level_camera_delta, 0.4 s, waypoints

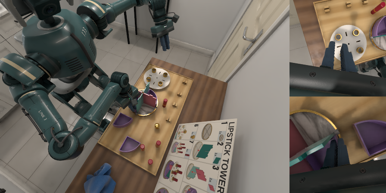R -63 645 301, 20 96 -19, -67 -1 -74, 3. L 115 489 590, 28 88 -38, -80 0 -60, 14. Base. Camera 701, 0 86 50, 100 0 0

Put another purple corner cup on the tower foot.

R500502500500500500511 L500500500 B500500500
